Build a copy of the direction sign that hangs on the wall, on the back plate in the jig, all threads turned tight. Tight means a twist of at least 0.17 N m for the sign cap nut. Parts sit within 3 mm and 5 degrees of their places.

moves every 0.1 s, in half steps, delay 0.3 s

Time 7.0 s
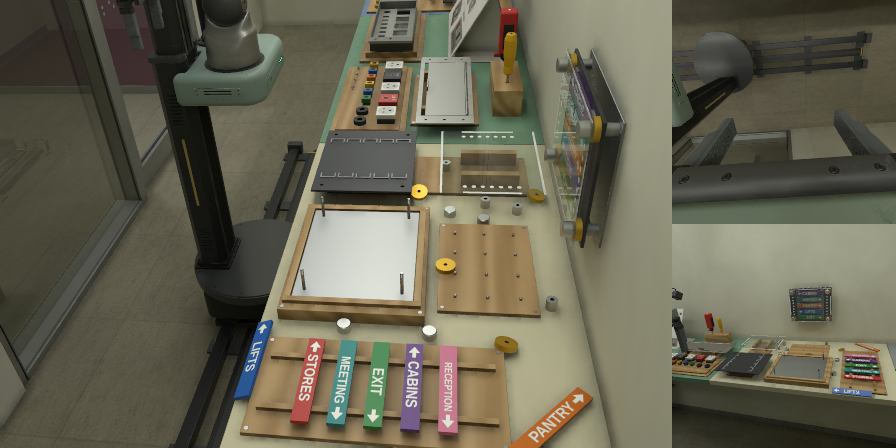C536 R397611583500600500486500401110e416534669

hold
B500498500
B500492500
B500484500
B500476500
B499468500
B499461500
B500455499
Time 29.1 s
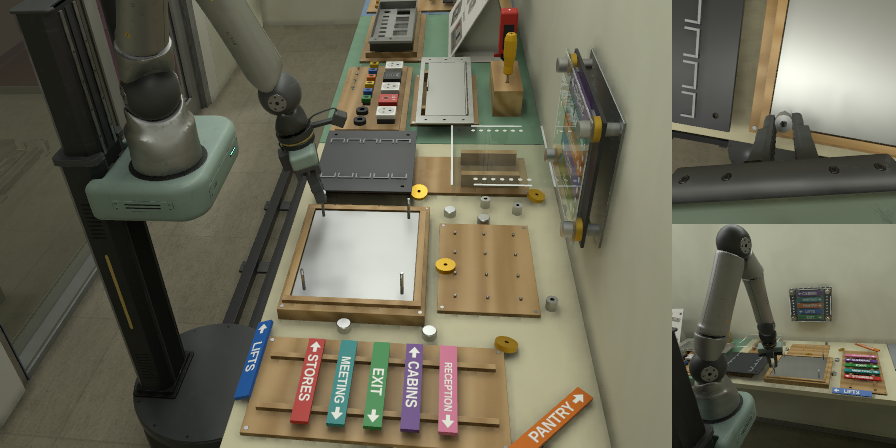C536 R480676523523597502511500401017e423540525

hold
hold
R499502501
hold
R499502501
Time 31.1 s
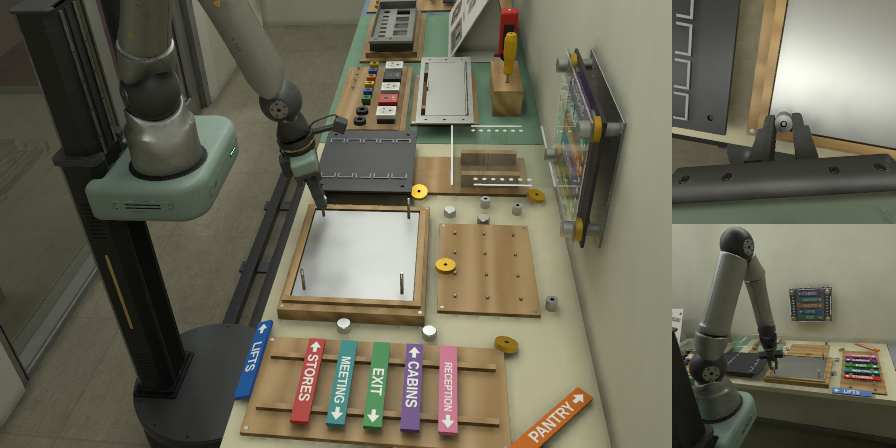C536 R480680523523597502511500401017e427541524

R500504500
R500504500
R500504500
R500504500
R500504500
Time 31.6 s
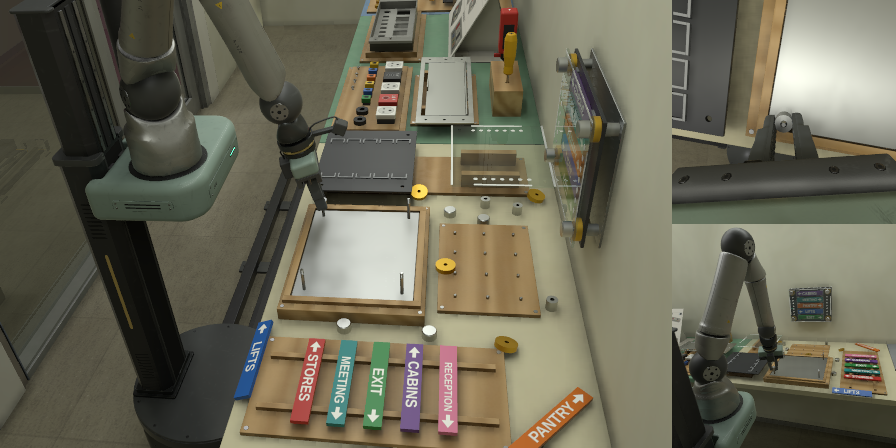C536 R480681523523597502511500401017e428542524

R500504500
hold
R500504500
R500504500
R500504500
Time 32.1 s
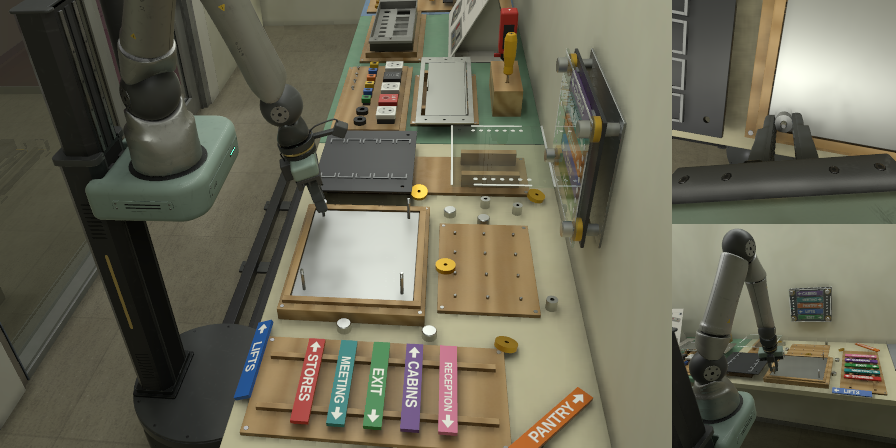C536 R480682523523597502511500401017e429542524

R500504500
R500504500
R500504500
hold
R500504500
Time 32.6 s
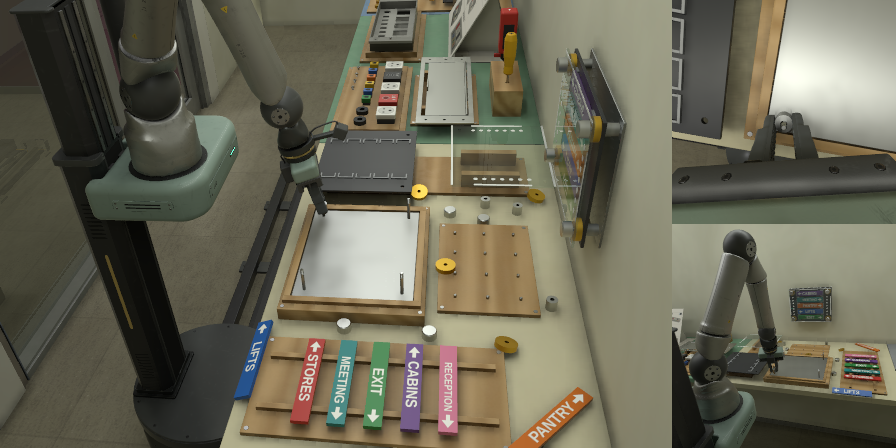C536 R480683523523597502511500401017e431543524

R500504500
R500504500
R500504500
R500504500
R500504500
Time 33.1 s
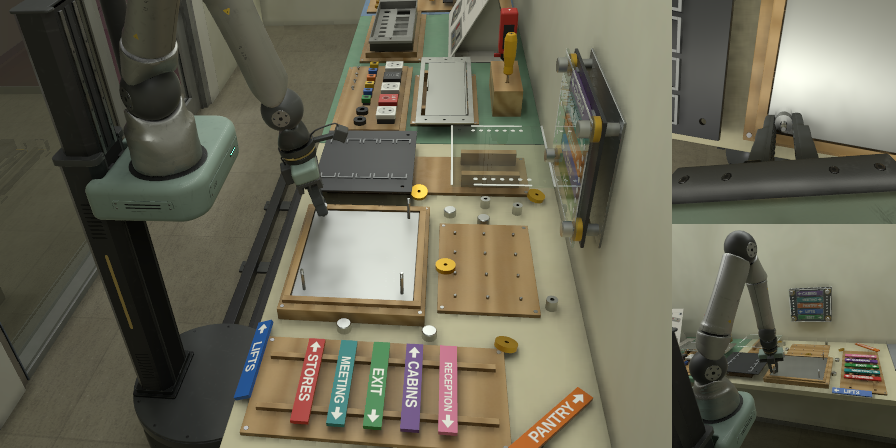C536 R480684523523597502511500401017e432543524

hold
R500504500
R500504500
R500504500
R500504500
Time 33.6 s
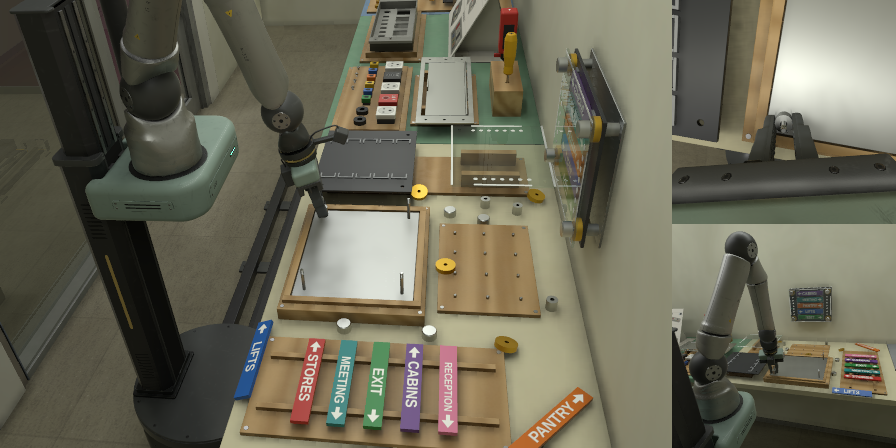C536 R480685523523597502511500401017e433544524

hold
R500506500
hold
R500504500
hold
R500502500
R500500500
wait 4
R500500500500500500510
R500500500500500500508
hold
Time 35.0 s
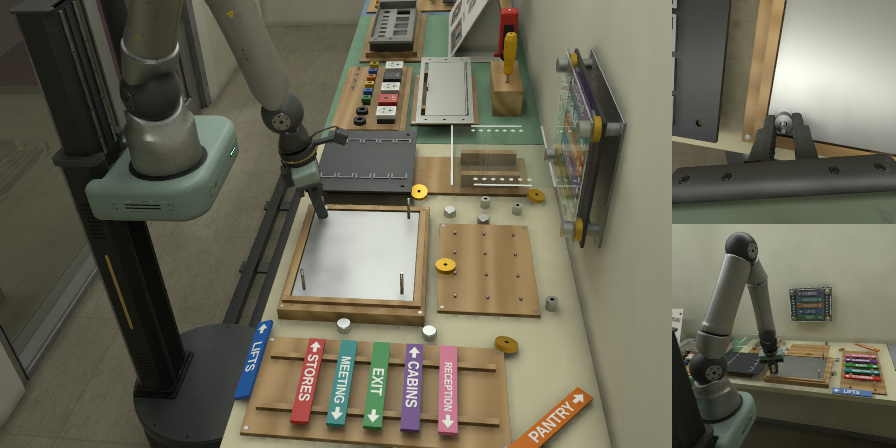C536 R480685523523597502511500401017e434544524

R500492500
R500482500
R500464500
R500446500
R511440499500496500500
